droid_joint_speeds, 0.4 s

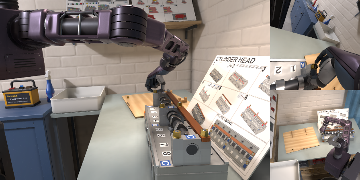R joints 78 75 -90 81 127 -77 -93, 420 -361 127, 0 0 -100, 0 100 0, 11, tips 14 23 90, 14 56 92, 6 36 62, -8 34 55, -18 33 50. Torso joints 693. Base. Camera -168 -767 294, 73 65 -21, 65 -76 -5

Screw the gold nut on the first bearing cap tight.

[0.00, -0.01, 0.00, -0.01, 0.00, -0.01, -0.01, 0.92, 0.001, 0.011, 0.000, 0.001, -0.012, 0.002, 0.000, 0.000, 0.000, 0.000, 0.000, 0.000, 0.000, 0.000, 0.000, 0.000, 0.000, 0.000, 0.000]
